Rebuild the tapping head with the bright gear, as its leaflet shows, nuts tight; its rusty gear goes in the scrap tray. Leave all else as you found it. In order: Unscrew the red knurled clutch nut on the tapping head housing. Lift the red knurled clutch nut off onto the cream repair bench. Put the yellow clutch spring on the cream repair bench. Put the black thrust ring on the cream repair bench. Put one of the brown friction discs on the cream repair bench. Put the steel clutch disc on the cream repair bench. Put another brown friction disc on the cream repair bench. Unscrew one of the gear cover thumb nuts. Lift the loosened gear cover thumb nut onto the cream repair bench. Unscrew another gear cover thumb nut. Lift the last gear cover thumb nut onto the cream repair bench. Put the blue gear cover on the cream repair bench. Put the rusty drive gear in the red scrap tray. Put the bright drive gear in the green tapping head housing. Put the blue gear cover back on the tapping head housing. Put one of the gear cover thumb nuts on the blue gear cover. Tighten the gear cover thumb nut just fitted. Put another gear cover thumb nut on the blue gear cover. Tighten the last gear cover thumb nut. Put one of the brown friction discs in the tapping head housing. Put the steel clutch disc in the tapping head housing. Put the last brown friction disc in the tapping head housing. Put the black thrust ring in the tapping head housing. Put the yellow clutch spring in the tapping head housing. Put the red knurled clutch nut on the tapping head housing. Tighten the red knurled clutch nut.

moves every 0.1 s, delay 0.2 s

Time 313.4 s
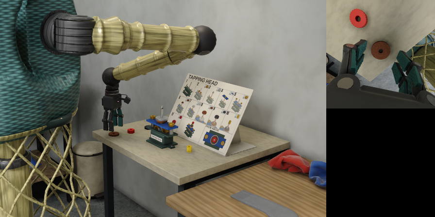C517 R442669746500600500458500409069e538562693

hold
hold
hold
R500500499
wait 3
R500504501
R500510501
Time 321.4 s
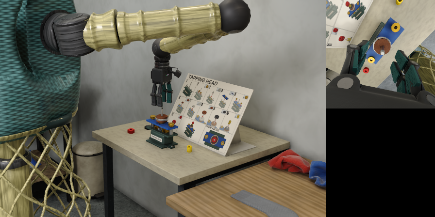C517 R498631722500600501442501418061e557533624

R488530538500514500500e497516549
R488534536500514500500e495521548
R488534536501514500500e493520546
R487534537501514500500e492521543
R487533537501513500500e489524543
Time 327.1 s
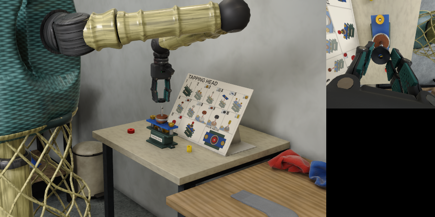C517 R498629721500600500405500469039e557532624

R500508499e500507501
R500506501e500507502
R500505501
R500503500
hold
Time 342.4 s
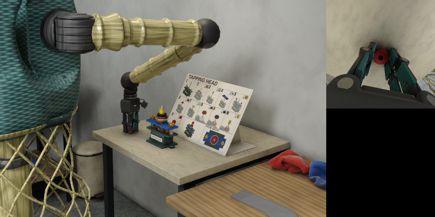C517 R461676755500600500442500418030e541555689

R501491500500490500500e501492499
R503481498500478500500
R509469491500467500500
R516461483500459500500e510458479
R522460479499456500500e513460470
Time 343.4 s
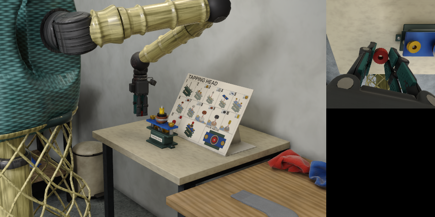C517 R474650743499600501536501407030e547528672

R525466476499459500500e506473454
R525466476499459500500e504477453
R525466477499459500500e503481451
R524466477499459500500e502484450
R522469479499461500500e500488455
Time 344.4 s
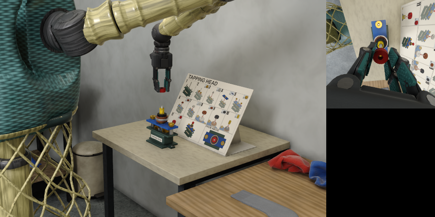C517 R498616720500600500596500527030e551507625

R500500501
hold
hold
R500505500
R500512500
R500520500
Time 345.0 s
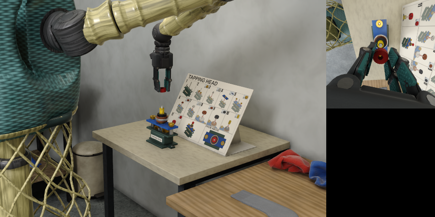C517 R499616720500600499596500529030e551507625

R500526500e504514509
R500526500e504515508
R500522500e503511507
R499515500e502509506
R499509500e501505504
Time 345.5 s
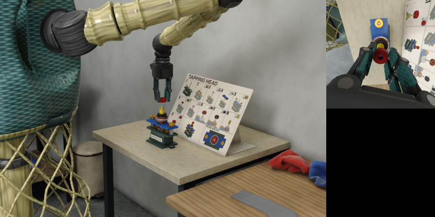C517 R499629720500600499596501529030e553513629

R499506500
R500506500
R500504500
hold
hold
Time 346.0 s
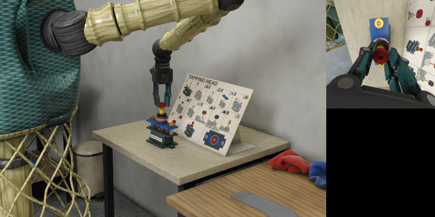C517 R498633720500600499596501529030e553515631

R500500500
R501497500
R501498500
R501499500
R501501500
R501502500
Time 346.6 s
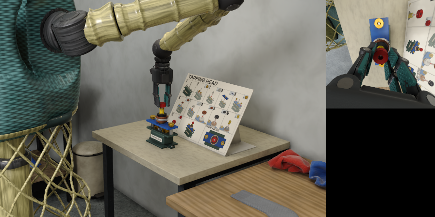C517 R498633720499600499596501529030e553515631

R501503500
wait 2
R501500500
R501497500
R501498500
R501499501
R501501501
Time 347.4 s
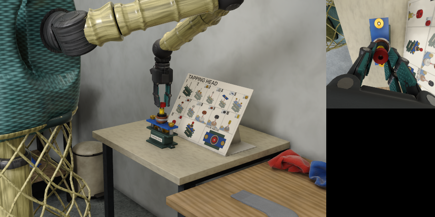C517 R498633720499600499596501529030e553515631

R501502501e501504500
R501503501
hold
hold
R501500500
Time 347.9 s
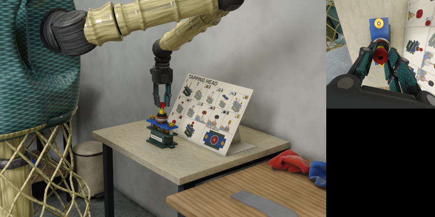C517 R498633720499600499596501529030e553515631

R501497500
R500498500
R499499500
R499501500
R499502500
R499503500
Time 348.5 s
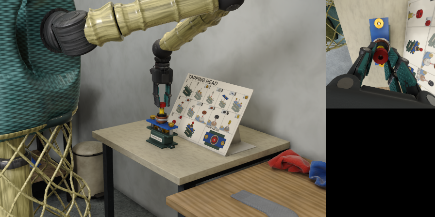C517 R498633720500600499596501529030e553515631

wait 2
R499500500
R499497500
R499498500
R499499501
R499501501
R499502501
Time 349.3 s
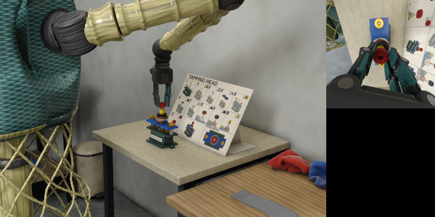C517 R498633720500600499596501529030e553515631

R499503501
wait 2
R500500500
R500497500e501502495
R501498500e501502496
R501499499
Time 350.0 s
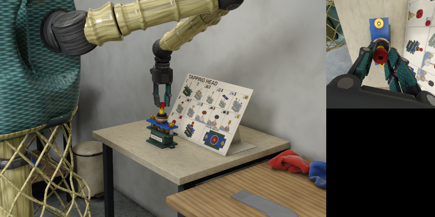C517 R498633720499600499596501529030e553515631

R501501499
R501502500
R501503500
hold
hold
R501500500
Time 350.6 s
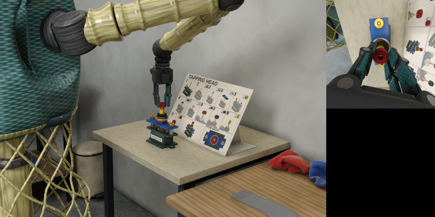C517 R499633720499600499596501529030e553515631

R501497500
R500498501
R500500501
R500503501
R500504501
R500503501
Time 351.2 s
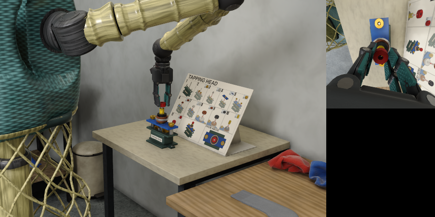C517 R499633720500600499596501529030e553515631

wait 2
R500500500
R500497500
R500498499
R500500498
R500502499
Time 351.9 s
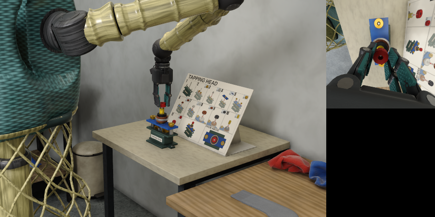C517 R499633720500600499596501529030e553515631

R500504499
hold
hold
R500500499
R500497499e501502496
R501497500e501501497
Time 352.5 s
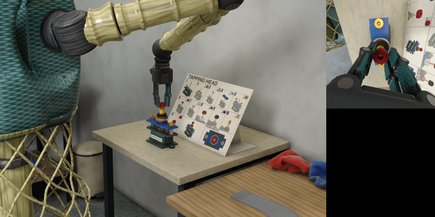C517 R498633720500600500596500529030e553515631

hold
R501501502
R500502502
R500503501
R500505500
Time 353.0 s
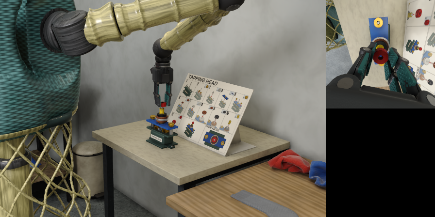C517 R499632720500600499596501529030e553515631

hold
hold
R499502500
R499500500
R498499499
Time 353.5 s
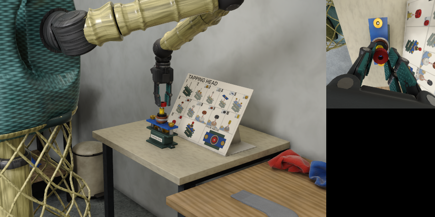C517 R499632720500600500596500529030e553515631

R497499499
R497500499
R498502499
R499503500
R499504500
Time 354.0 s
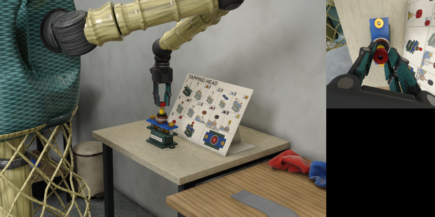C517 R498632720500600499596500529030e553514631

hold
R499503499
hold
hold
R499500500
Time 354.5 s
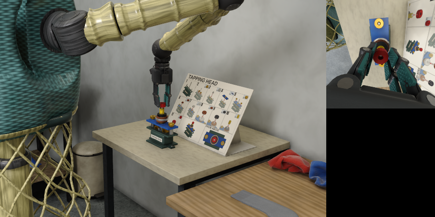C517 R498633720500600500596500529030e553515631

R499497500
R499498501
R499500501
R499502501
R499503501e501505500
R499503501
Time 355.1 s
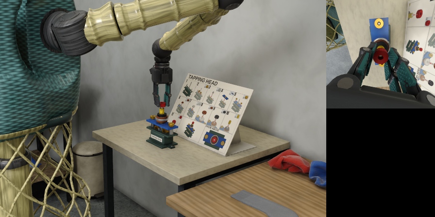C517 R498633720500600499596500529030e553514632

hold
hold
R499500501
R500497500
hold
R501498499
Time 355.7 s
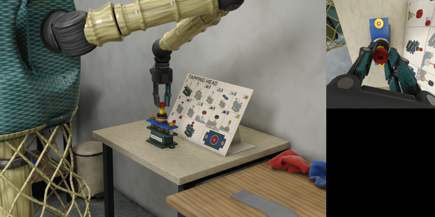C517 R498633720500600499596500529030e553515631

R502500499
R502502499
R500503500
R500505500
hold
